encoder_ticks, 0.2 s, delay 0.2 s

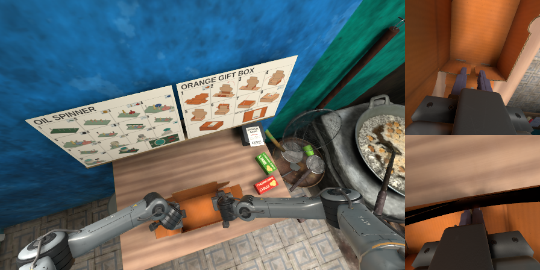R joints 22 33 -92 91 -3 -57 91, 288 -111 889, 33 2 -94, 5 -100 0, 7. L joints 32 29 -90 93 -55 -50 50, 239 101 923, 0 0 -100, -100 -5 0, 27. Torso joints 732. Base. Head -12 66. Camera 218 -12 1842, 40 -8 -91, -21 -98 0
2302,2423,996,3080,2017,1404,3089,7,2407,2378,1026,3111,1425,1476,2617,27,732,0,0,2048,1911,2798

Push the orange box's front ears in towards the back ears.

2302,2423,1001,3081,2010,1404,3091,41,2407,2375,1022,3098,1440,1482,2604,30,731,0,0,2048,1911,2798
